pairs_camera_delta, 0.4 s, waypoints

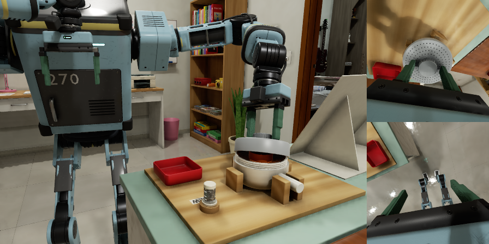R -291 -110 684, 0 97 22, -96 6 -26, 110. L 197 32 643, -13 98 -17, 63 -5 -78, 62. Base. Camera 297, 0 -97 -22

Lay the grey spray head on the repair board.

R: position x=+0 y=+0 z=+0 rotation rx=-0.1 ry=+0.0 rz=+0.0 | L: rotation rx=+0.7 ry=+0.1 rz=-0.6 grip=-30 | base forward=-1 left=+0 turn_left=+0.0
